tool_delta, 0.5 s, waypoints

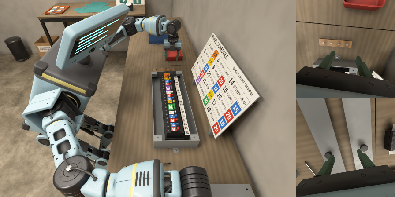R 100 635 154, 0 100 0, 1 0 -100, 70. L 143 590 1034, 0 100 1, 99 0 -14, 65. Base. Camera 1565, -2 68 73, 100 2 0

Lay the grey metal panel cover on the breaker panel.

R500500539500500500500 L500500500
